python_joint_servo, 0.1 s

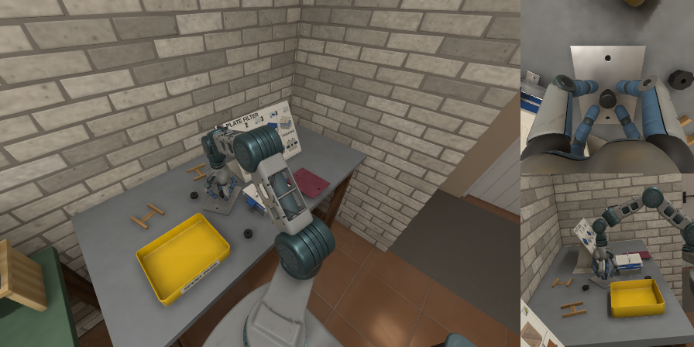R joints 69 -64 38 83 0 59 9, 569 -200 41, 0 0 -100, 97 -24 0, 48, tips 0 -34 157, 33 0 157, 0 33 158, -33 0 157. Torso joints 575. Base. Camera 2 105 705, 55 -51 -66, -69 -73 0
arm.servo_j([1.212, -1.114, 0.666, 1.451, -0.001, 1.028, 0.150])
arm.gripper.move(0.048)
arm.move_thumb(0.000, -0.034, 0.157)
arm.move_index(0.033, 0.000, 0.157)
arm.move_middle(0.000, 0.033, 0.158)
arm.move_ring(-0.033, 0.000, 0.157)
torso.move(0.575)
base.move(0.000, 0.000, 0.000)

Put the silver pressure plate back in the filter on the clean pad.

arm.servo_j([1.213, -1.114, 0.666, 1.453, -0.001, 1.025, 0.149])
arm.gripper.move(0.047)
arm.move_thumb(0.000, -0.031, 0.157)
arm.move_index(0.030, 0.000, 0.157)
arm.move_middle(0.000, 0.030, 0.158)
arm.move_ring(-0.030, 0.000, 0.157)
